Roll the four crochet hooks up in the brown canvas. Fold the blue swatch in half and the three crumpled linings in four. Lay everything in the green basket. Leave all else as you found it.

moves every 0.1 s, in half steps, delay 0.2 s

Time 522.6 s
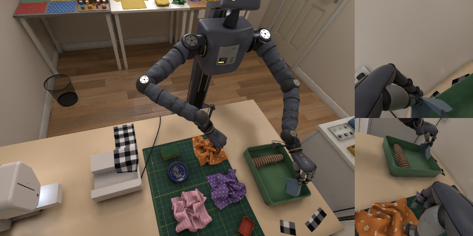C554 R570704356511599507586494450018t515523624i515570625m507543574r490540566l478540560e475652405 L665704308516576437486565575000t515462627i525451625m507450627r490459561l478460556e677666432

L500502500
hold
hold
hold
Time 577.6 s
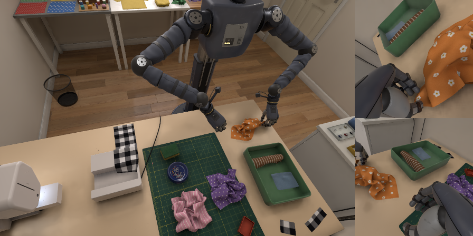C554 R574697385525591534570507429034t515522624i521572626m504571626r488572622l472574609e472628410 L662728411500600500496500600013t515468625i521441626m504439625r488441622l472437609e711640485

Lt500495500i500507499m500505500r500506500l500506500
Lt500495500i500506499m500505500r500506500l500505500
Lt500495500i500505499m500505500r500506499l500506500
Lt500493500i500505499m500505500r500505499l500506500
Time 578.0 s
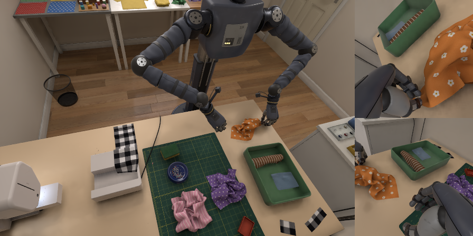C554 R574697385525591534570507429034t515522624i521572626m504571626r488572622l472574609e472628410 L662728411500600500496500600001t515463625i521448626m504445625r487448622l472444609e711640485

Lt500492499m500505500l500506500
Lt500493499m500506500
Lt500490497i499506498m500502499
Lt501479492i499512496m501505497
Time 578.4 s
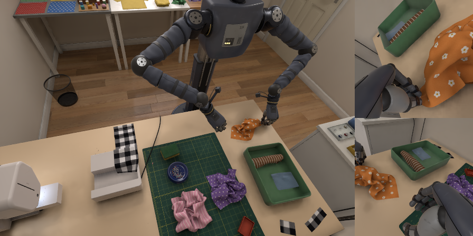C554 R574697385525591534570507429034t515522624i521572626m504571626r488572622l472574609e472628410 L662728411500600500496500600000t515462626i522448626m504449626r487453621l472450610e711640485

Lt503468486i498517492m501507495
Lt503466484i497519491m501509495
Lt503467485i497518492
hold
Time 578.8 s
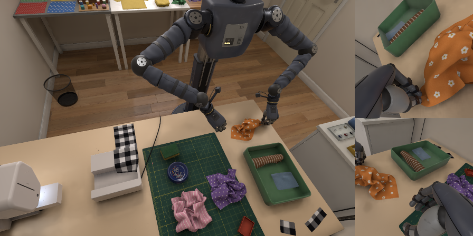C554 R574697385525591534570507429034t515522624i521572626m504571626r488572622l472574609e472628410 L662728411500600500496500600000t515459625i522449626m504449626r487453621l472451610e711640485

hold
hold
hold
hold
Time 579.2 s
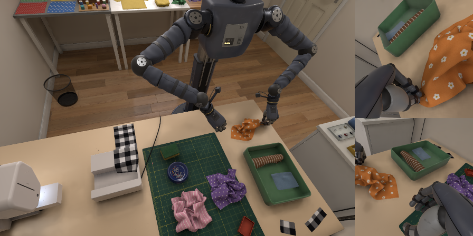C554 R574697385525591534570507429034t515522624i521572626m504571626r488572622l472574609e472628410 L662728411500600500496500600000t513457625i522449626m504448626r487453621l472451610e711640485

hold
hold
hold
hold
